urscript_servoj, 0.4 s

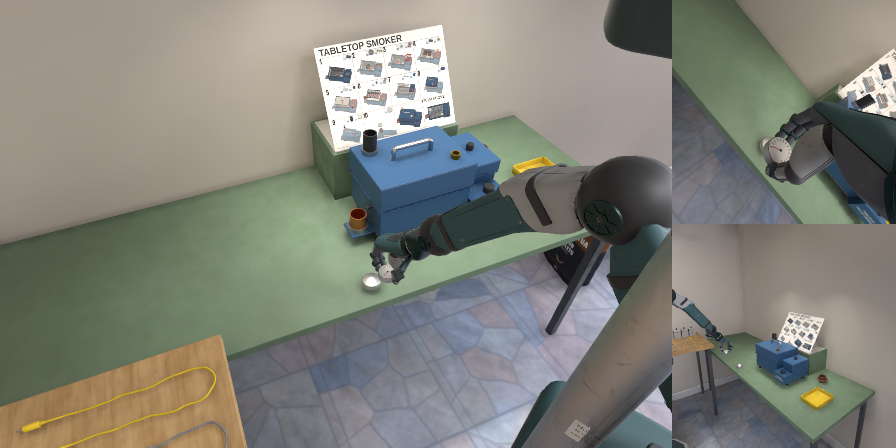R joints -73 38 104 0 0, 218 581 174, 0 1 -100, 28 96 1, 36, tips 13 20 124, 24 71 126, 6 71 125. Torso joints 650. Base. Camera -345 226 960, 54 48 -69, 65 -76 -3
servoj([-1.2810, 0.6626, 1.8148, 0.0086, -0.0013])
rq_move(159)
set_thumb([0.013, 0.020, 0.124])
set_index([0.024, 0.071, 0.126])
set_middle([0.006, 0.071, 0.125])
set_torso([0.650])
set_base([0.000, 0.000, 0.0000])

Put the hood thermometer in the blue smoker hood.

servoj([-1.1651, 0.4404, 2.0262, 0.0277, -0.0080])
rq_move(199)
set_thumb([0.017, 0.051, 0.115])
set_index([0.022, 0.054, 0.122])
set_middle([0.006, 0.058, 0.121])
set_base([0.000, 0.000, -0.0003])
